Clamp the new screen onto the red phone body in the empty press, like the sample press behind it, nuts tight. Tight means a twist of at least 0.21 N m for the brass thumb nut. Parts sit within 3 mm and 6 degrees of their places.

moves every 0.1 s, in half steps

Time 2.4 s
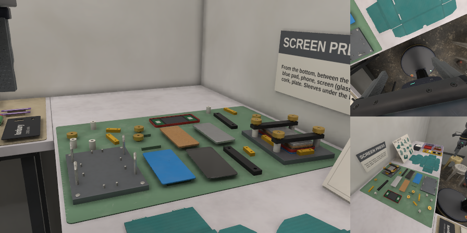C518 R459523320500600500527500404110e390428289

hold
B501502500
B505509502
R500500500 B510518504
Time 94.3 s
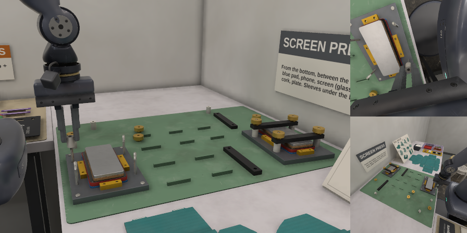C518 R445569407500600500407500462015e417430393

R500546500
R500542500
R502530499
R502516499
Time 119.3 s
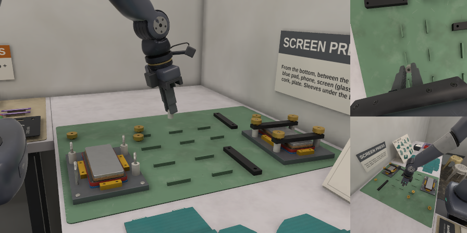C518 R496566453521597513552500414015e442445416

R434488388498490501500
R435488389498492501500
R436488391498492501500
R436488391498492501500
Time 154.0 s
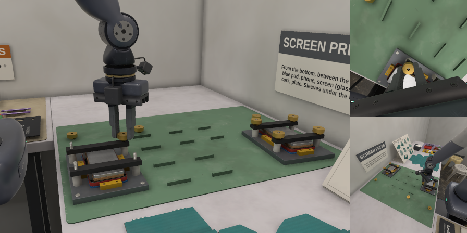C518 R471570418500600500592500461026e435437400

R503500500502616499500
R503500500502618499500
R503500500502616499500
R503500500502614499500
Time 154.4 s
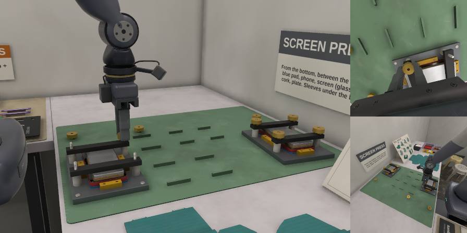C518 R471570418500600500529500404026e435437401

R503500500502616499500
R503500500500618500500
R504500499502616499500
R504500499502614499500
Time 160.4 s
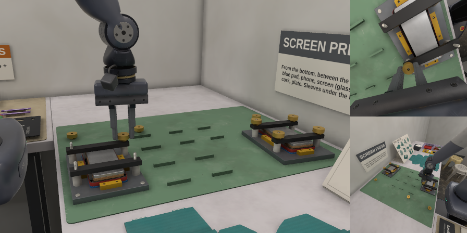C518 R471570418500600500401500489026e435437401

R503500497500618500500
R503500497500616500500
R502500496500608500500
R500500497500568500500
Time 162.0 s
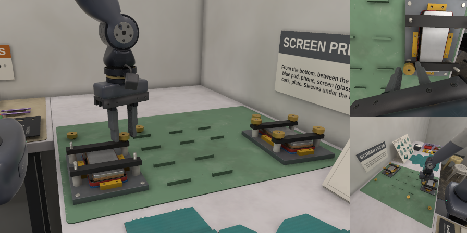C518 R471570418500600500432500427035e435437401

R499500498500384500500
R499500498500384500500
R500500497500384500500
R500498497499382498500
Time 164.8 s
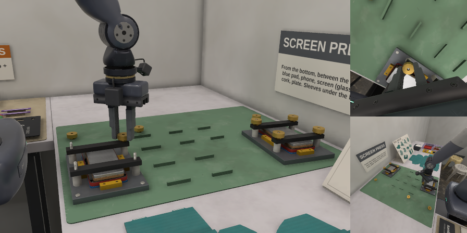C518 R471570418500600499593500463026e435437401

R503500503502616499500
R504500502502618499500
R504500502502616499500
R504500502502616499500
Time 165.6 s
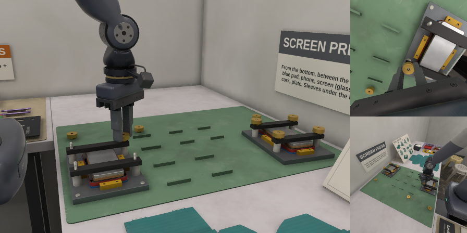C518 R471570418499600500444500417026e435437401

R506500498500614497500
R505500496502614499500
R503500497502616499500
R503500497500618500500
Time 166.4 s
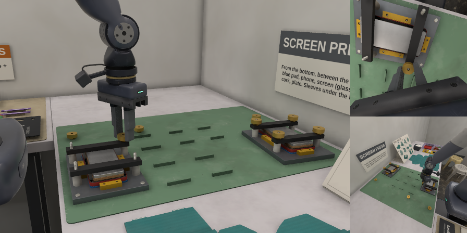C518 R471570418500600501426500567028e435437401

R500500497499430498500
R499500498499390498500
R499498498500386500500
R500498500500384500500
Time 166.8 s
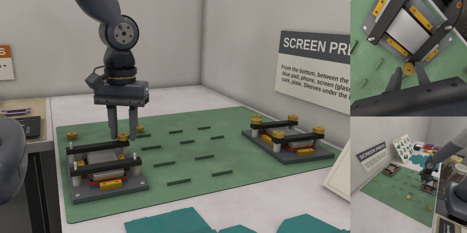C518 R471571418500600500402500517034e435437401

R502500499500382500500
R499500498500382500500
R499500498500384500500
R499498498500384500500
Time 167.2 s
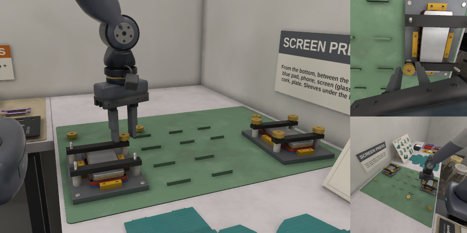C518 R471571418500600500432500427034e435437401

R500498500500382500500
R500500500500384500500
R499500498500384500500
R500500497499382498500
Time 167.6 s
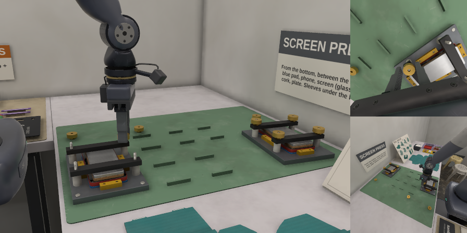C518 R471570418500600500515500401034e435437401

R500500497499386498500
R499500498500384500500
R500498500500382500500
R500498500500384500500
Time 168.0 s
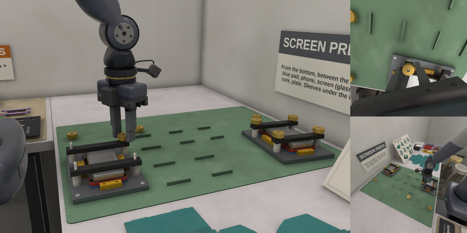C518 R471570418500600500586500449034e435437401

R499500498500384500500
R499500498500384500500
R499500498499384498500
R500498500499384498500
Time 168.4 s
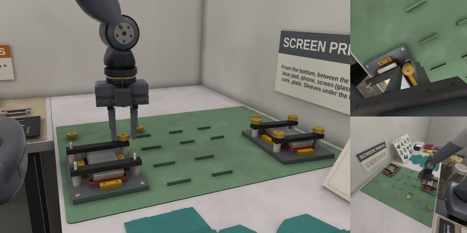C518 R471571418500600500594500533034e435437401

R500498500500382500500
R502500499500386500500
R500500497500384500500
R499500498500384500500
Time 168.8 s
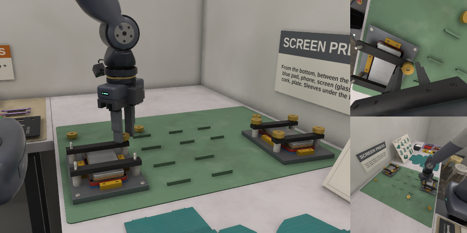C518 R471571418500600500534500594034e435437401

R499498498500392500500
R499498498500432500500
hold
hold
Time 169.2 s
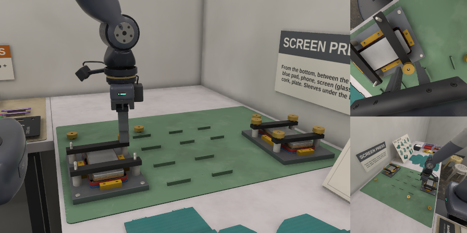C518 R471570418500600500482500598034e435437401

R500500500500500500500
R500500500500508500489
R499500498500550500500
R499500498500594500500
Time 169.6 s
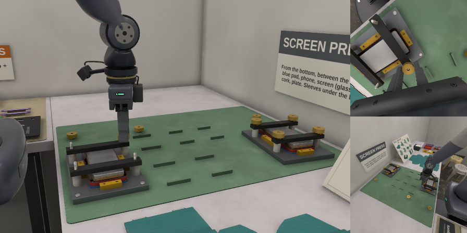C518 R471570418500600500498500600026e435437401

R500500500500612500500
R500500500502614499500
R500500500502616499500
R500500500500618500500
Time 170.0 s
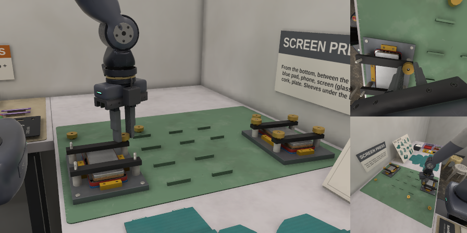C518 R471571418500600500575500566026e435437401

R501500502500616500500
R501500502502614499500
R501500502502614499500
R501500502503618500500
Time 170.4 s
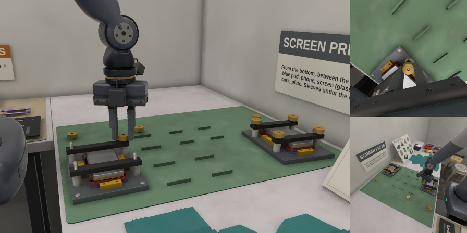C518 R471571418500600500600500495026e435437401

R503500503502616499500
R504500502500618500500
R504500502502614499500
R504500502502616499500
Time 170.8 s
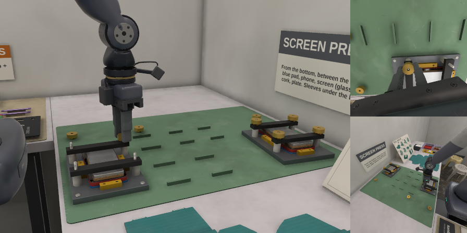C518 R471571418500600499550500413026e435437401

R504500502502616499500
R506500500502616499500
R504500499502616499500
R504500499502616499500
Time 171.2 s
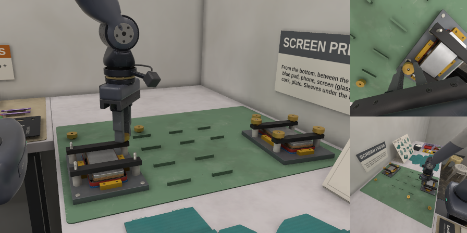C518 R471571418499600500465500406026e436437401

R504500499502616499500
R504500499500618497500
R503500497499618498500
R503500497502616499500
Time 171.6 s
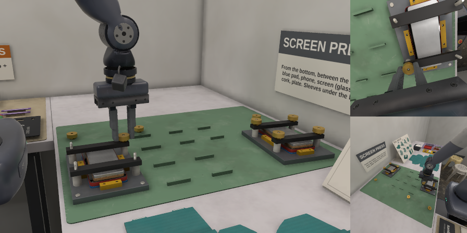C518 R471571418500600500405500468026e436437401

R503500497502618499500
R503500497500618500500
R503500497500618500500
R502500496500598500508
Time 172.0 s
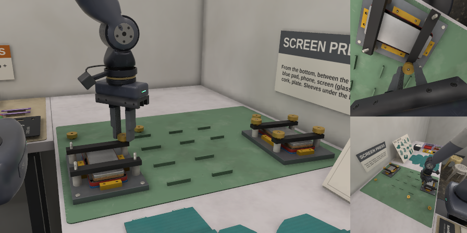C518 R471571418500600500416500554026e436437401

R500500497500516500500
R500500497499430498500
R500500500499392498500
R500500500500384500500
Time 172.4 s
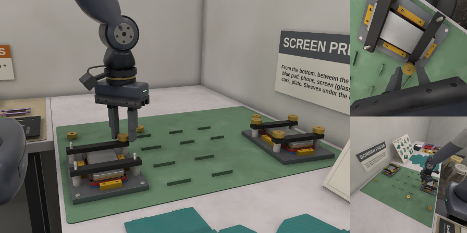C518 R471571418500600500404500527034e436437401

R499500498500382500500
R500498497500382500500
R499498498500382500500
R500500500500382500500
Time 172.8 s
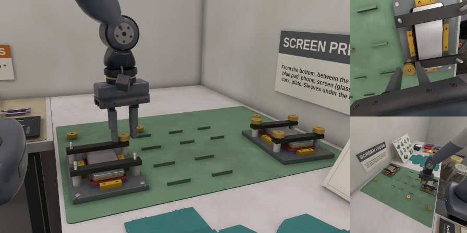C518 R471571418500600500419500442034e436437401

R500500500500382500500
R499498498500384500500
R499498498500382500500
R500500497500382500500
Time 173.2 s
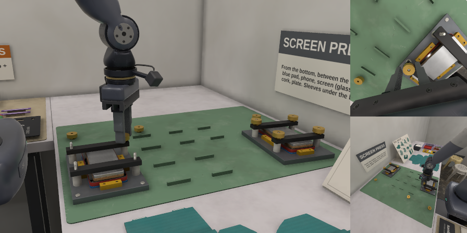C518 R471571418500600500494500400034e436437401

R502500499499382498500
R500500500499382498500
R499500498500384500500
R499500498500380500500
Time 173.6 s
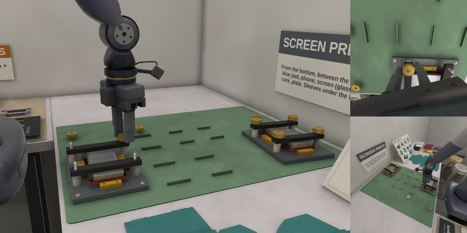C518 R471571418500600500574500433034e436437401

R499498498500384500500
R499498498499382498500
R502500499499380498500
R500500500500398500488
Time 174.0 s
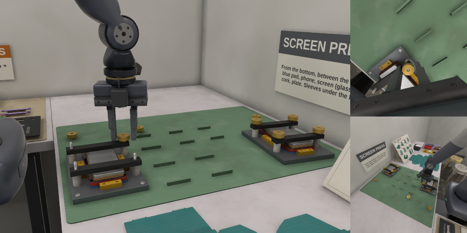C518 R471571418501600500599499516034e436437401

R499500498500482500500
R499498498500570500500
R502498499500612500500
R502498499500618500500
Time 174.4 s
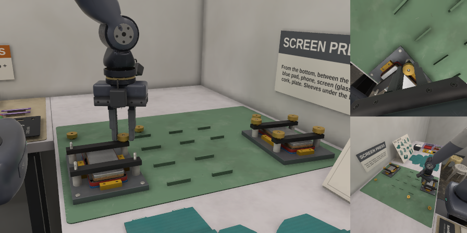C518 R471571418500600500599500488027e436437401

R502498499500618500494
R502498499500618500500
R502498499502618499500
R502498499502616499500
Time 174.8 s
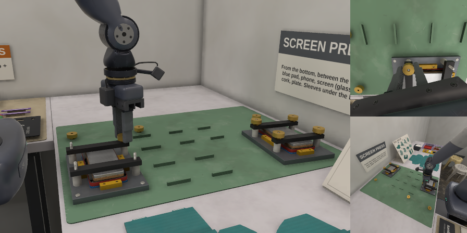C518 R471571418500600500552500415027e436437401

R502500499500618500500
R502500499500616500500
R502500499502620499500
R502500499502616499500
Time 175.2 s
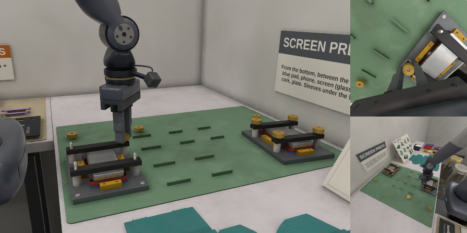C518 R471571418500600500465500406027e436437401

R502500499502596499500
R502498499502576499500
R502498499500568500500
R500500500501566502500
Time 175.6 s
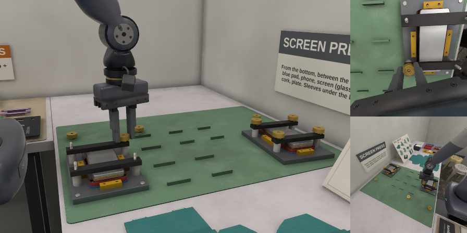C518 R471571418500600500416500445026e436437401

R501500502502566499500
R501500502502566499500
R501500502502550499500
R500500500500476500500
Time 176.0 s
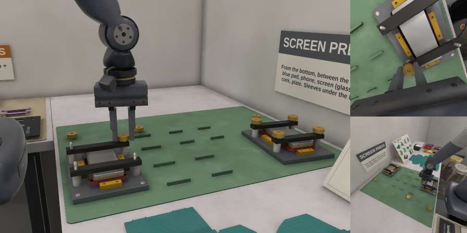C518 R471571418500600500401500486026e436437401

hold
hold
hold
hold
R500500497500508500500
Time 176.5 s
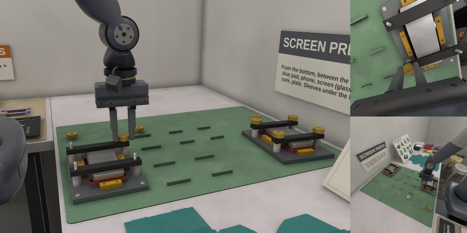C518 R471571418500600500405500470025e436437401

R500500497500518500500
R500500500500518500500
hold
hold
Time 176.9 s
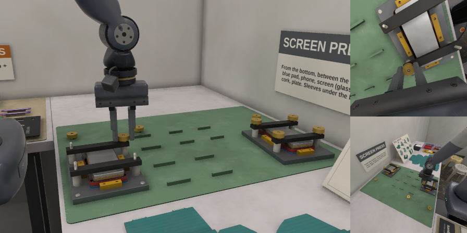C518 R471571418500600500403500478025e436437401

R500500500500502500511
hold
hold
hold
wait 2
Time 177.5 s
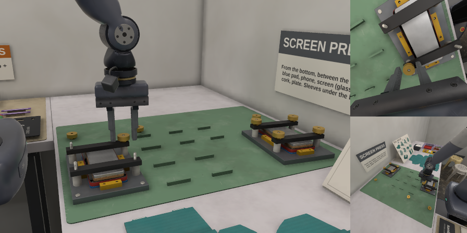C518 R471571418500600500402500478037e436437401

R496476501500494500500
R488456505500484500500
R472468519500458500500
R457494533500430500500
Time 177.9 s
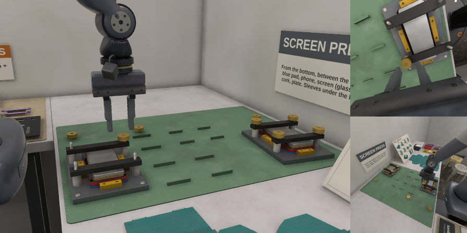C518 R468565420500600500407500463037e429434400

R448510540500414500500
R443514542500408500500
R445514540501410502500
R442514543501408502500
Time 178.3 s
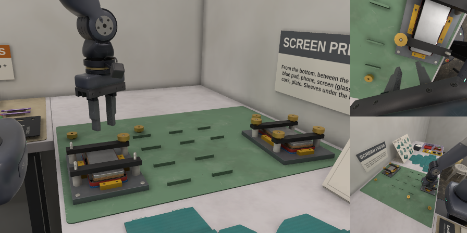C518 R456568429500600499450499413037e426434405

R442514543500408500500
R442514543500408500500
R445514540501410502500
R443516542501408502500
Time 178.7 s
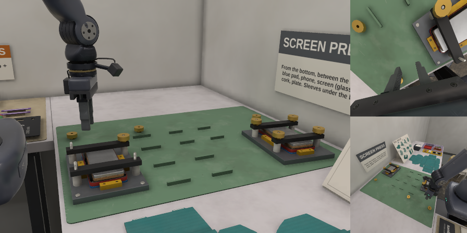C518 R444571439500600499518499402037e422435412

R445514540501412502500
R448512538501416502500
R460510530501434502500
R472508522500452500500
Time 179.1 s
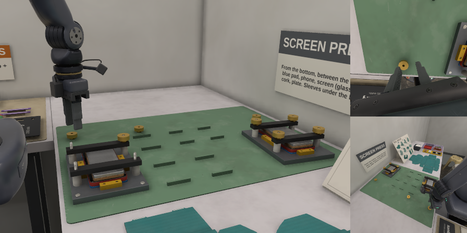C518 R433574447500600500571500430037e418437419

R485502510500474500500
hold
hold
hold
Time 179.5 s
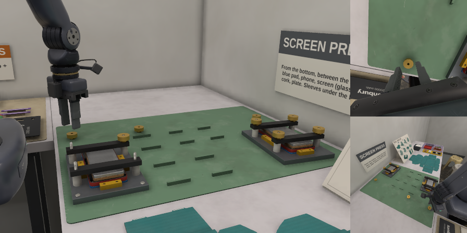C518 R431575448500600500579500439037e417437420

hold
hold
R500514500
R500530500
R500534500
